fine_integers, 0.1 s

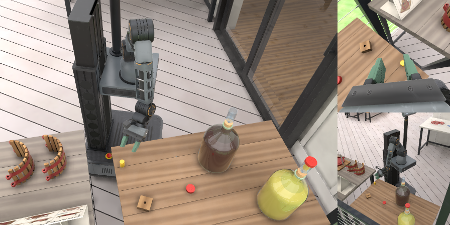R 105 -464 868, -28 -76 -59, -94 35 0, 46. Base. Camera 231 -1204 2057, 2 63 -78, 99 7 9
10522,-46381,86850,13013,-18777,6655,4618,0,0,0

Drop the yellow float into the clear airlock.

8063,-46966,84410,12535,-18976,6466,4618,16,0,1
